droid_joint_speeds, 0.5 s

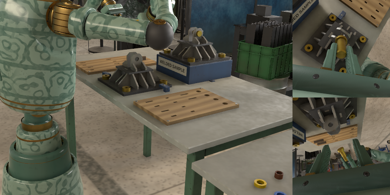R joints 88 55 -69 116 135 -78 -8, 439 -111 1081, 1 70 -72, -100 2 1, 48. L joints 59 29 -29 124 117 -123 45, 454 85 1073, 25 -58 -78, -91 -41 2, 19. Torso joints 304. Base. Camera -367 -1424 1376, 50 79 -35, 85 -53 2

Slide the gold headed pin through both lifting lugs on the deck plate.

[-0.07, -0.10, -0.02, 0.02, -0.15, 0.14, 0.00, 0.57, -0.09, -0.55, 0.03, -0.35, 0.06, 0.09, -0.73, 1.00, -0.001, 0.000, 0.000, 0.000]
